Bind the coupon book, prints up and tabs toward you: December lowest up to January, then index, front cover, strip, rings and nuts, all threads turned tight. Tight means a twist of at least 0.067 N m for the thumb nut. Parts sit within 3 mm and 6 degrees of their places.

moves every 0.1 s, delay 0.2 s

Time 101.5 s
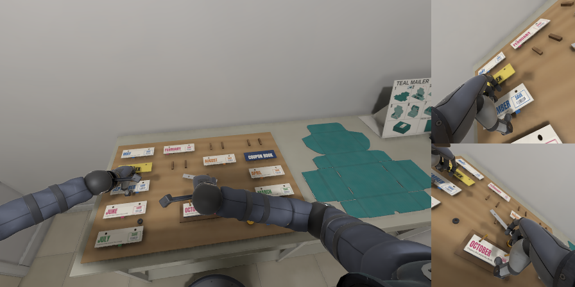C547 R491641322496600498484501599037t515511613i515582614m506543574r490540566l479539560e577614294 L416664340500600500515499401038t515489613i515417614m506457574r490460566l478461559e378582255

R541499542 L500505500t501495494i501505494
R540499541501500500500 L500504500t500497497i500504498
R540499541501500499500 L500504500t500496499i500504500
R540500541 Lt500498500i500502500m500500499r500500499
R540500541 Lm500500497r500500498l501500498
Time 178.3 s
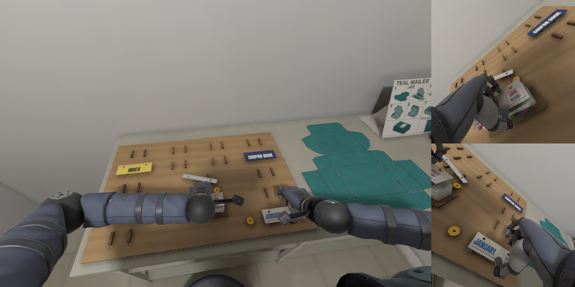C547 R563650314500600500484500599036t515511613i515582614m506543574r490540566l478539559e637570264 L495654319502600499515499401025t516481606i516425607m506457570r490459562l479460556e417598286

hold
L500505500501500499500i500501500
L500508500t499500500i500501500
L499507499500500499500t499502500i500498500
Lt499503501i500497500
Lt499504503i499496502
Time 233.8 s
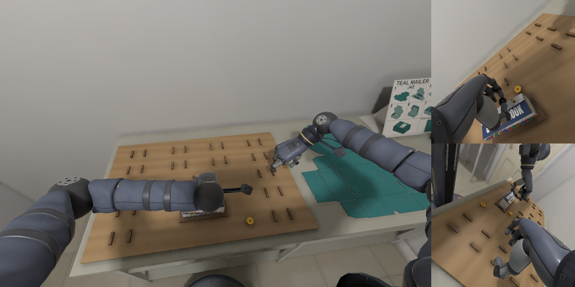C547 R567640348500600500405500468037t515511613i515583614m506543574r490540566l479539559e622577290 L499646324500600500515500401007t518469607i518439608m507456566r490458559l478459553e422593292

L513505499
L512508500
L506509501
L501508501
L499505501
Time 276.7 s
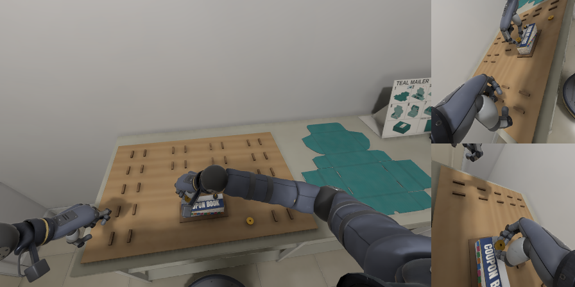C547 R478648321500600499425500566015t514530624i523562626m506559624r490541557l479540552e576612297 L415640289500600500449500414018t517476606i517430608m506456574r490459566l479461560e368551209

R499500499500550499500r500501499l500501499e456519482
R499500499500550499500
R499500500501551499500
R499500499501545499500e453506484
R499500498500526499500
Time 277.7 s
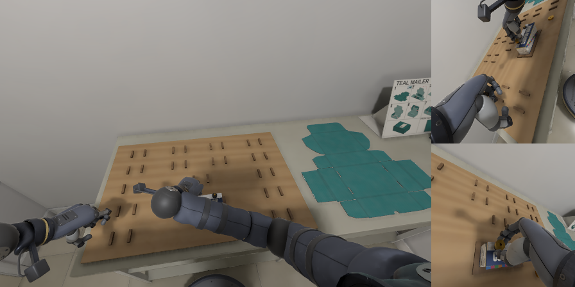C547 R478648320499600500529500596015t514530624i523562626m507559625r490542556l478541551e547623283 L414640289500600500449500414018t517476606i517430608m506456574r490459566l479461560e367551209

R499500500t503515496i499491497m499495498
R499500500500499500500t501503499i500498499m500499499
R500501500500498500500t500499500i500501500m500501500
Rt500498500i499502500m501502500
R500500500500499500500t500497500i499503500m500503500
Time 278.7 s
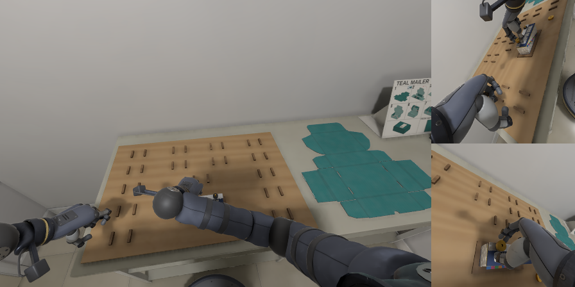C547 R478648320500600500519500598035t515521624i523572626m507571625r490542559l478541553e550623284 L415640289500600500448500414018t517476606i517430608m507456574r490459566l479461560e368551209

R501500500500447500500r500500504l500500502
R501500500500445500500r500500502l500500502
R501500500499445500500l500499502e546473525
R500499500499445501500r500500502l501499503
R500499500499446501500r500500502
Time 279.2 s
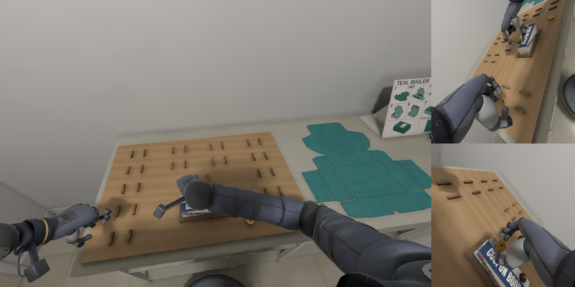C547 R477648320501600500434500576036t515521624i523572625m507572625r490541564l478539558e573614295 L414640289500600500449500414018t517476606i517430608m506456574r490459566l479461560e367551209

R500499500500448501500
R500499501500450501500
R500500501499451501500
R500500501499451500500
R500499501499451500500
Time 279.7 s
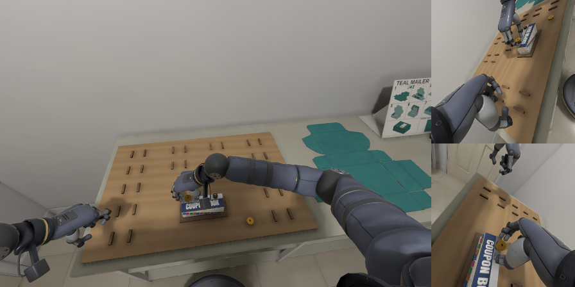C547 R478648320501600501400501501036t515521624i523572625m507572625r490541566l479539560e580600307 L414640289500600500449500414018t517476606i517430608m506456574r490459566l479461560e367551209

R499499500499450501500
R499499499499447501500
R500499500500445500500t500505500i500497500m500496500e451486512
R500500500500445500500
R500500500500455500500m500496500
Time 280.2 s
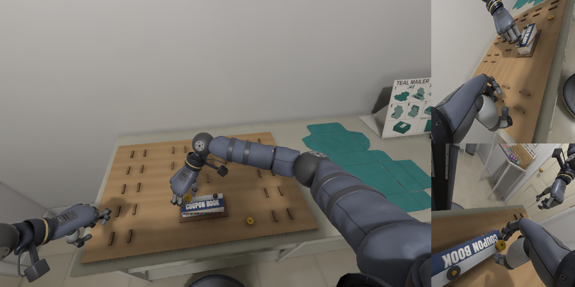C547 R478648320500600500448500415034t515522624i523572625m507572625r490541566l479539560e560591316 L415640289500600500449500414018t517476606i517430608m507456574r490459566l479461560e368551209

R500500500500476500500t500504500i500497500m500496500
Rm500496500
Rt500504500i500497500m500496500
Rt500504500i500497500m500496500
Rm500501500
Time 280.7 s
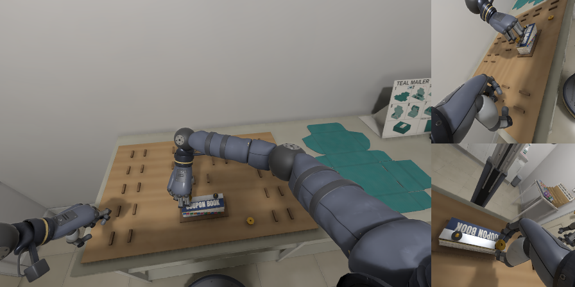C547 R478648321500600500486500401022t515529624i523567625m507565625r490541566l479539560e549588317 L415640289500600500448500414018t517476606i517430608m506456574r490459566l479461560e368551209

R499500499500509499500t500499500i500497501m500501500
R500500499500527500500t500502499i500501500m500498499e526505500
R501501500500542500500t501511497i500497499m499494498r500500498l500500498
R502500500500547500500t502518495i499494498m499491497r500500497
R501500500500548501500t502519494i499492498m499492497l501500497
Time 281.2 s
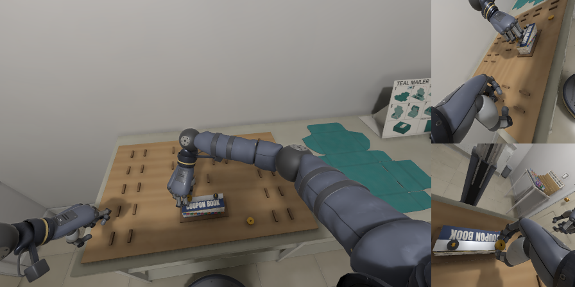C547 R478648320500600500462500408021t515529624i523565625m507564625r490541566l479539560e554589317 L415640289500600500449500414018t517476606i517430608m506456574r490459566l479461560e368551209

R500500500501548501500t502520493i499490497m500491496r500500497
R500500499500548500500t502520493m500490497r499500497l501501497
R499500498500547500500i498489497
R499500499500546501500i498490497r500500497l500500498e520519482
R499500499500547501500m500491496l500500498
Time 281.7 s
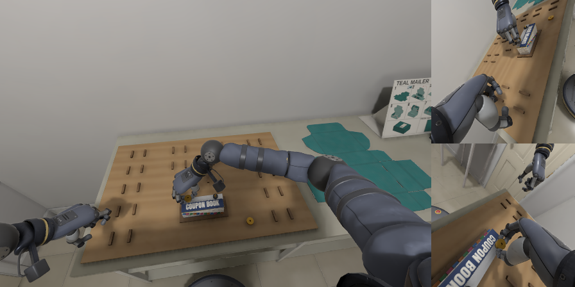C547 R478648321501600500403501478016t515532624i524564625m506562625r490541561l479540555e577594312 L415640289500600500449500414018t517476606i517430608m506456574r490459566l479461560e368551209

R500500500501541501500t503521493r500501497l500500498
R499499500501524501500
Rr500501498l500501498
hold
Rr500501498
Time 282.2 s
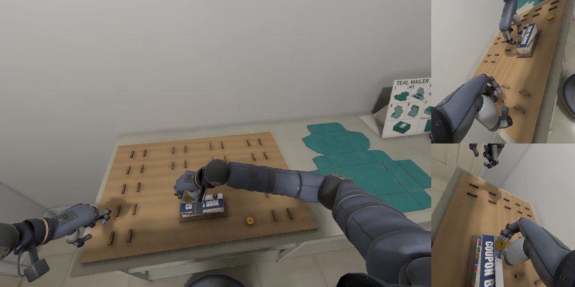C547 R478648320499600500405499532016t514532624i523564625m507562625r490541558l479540553e581603304 L415639289500600500448500414018t517476606i517430608m506456574r490459566l479461560e368551209

hold
Rr499501499l500501499
hold
R499500500500505500500
R500500500500518500500
R500500499500530500500
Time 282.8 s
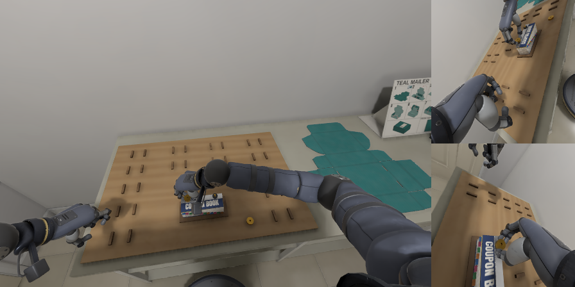C547 R478648320500600500405499532016t514532624i523564625m507562625r490542556l478542551e581603304 L415639289500600500449500414018t517476606i517430608m506456574r490459566l479461560e368551209

R499500499500535500500
R499500500500531500500
R499500501500518500500
hold
hold
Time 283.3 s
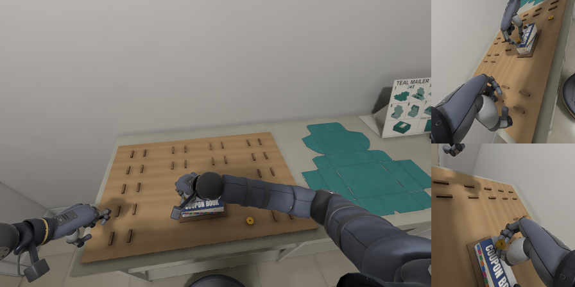C547 R478648320500600500432500573016t513532624i523564625m507563625r490543556l478542551e575613297 L415639289500600500449500414018t517476606i517430608m506456574r490459566l479461560e368551209

hold
R500500500
Rt506521492
R500500500500505500500
R500500500500519500500
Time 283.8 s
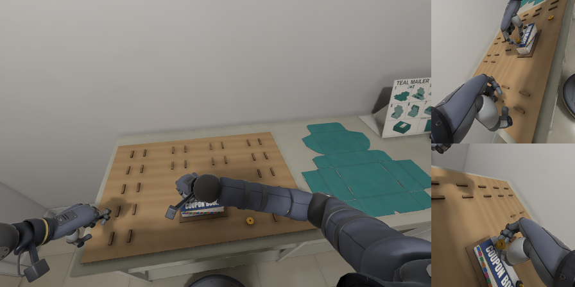C547 R478648320500600500433500574016t513532624i523564625m507563625r490543556l478542551e574613297 L415639289500600500449500414018t517476606i517430608m506456574r490459566l479461560e367551209

R499500499500530500500
R499500499500535500500
R499500499500531500500
R499500500501518499500
hold
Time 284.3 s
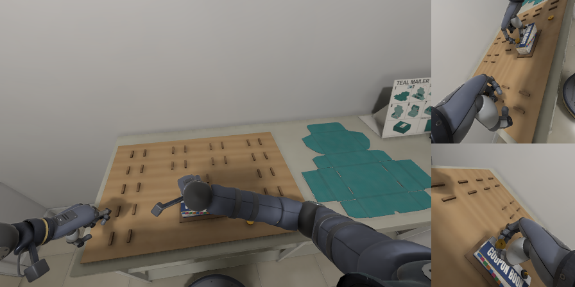C547 R478648320499600500469500595016t514532624i524564625m507563625r490543556l478542551e563620290 L415639289500600500449500414018t517476606i517430608m507456574r490459566l479461560e368551209

R501501501500501500500
hold
R500500500
Rt505520493m499489495
R499500500500505500500
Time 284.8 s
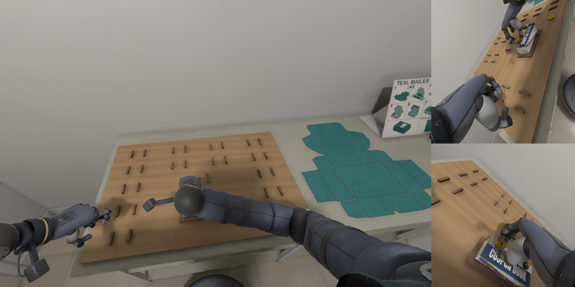C547 R478648320500600500478500598016t514532624i524564625m507563625r490543556l478542551e562620289 L414639289500600500449500414018t517476606i517430608m506456574r490459566l479461560e367551209

R499500500500519500500e482503495
R500500500500530500500
R499500499500535500500
R499500499500531499500
R499500500500518499500
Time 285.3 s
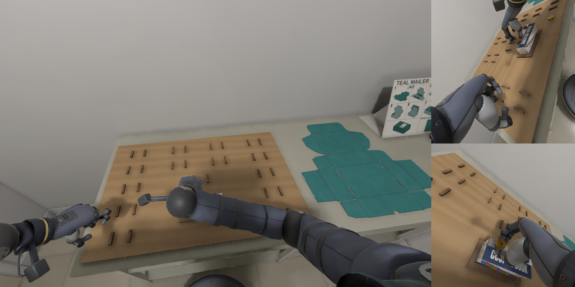C547 R478648321499600500501500600016t514532624i524564625m506562624r490543556l478542551e555621287 L414640289500600500449500414018t517476606i517430608m506456574r490459566l479461560e367551209

hold
hold
hold
hold
hold
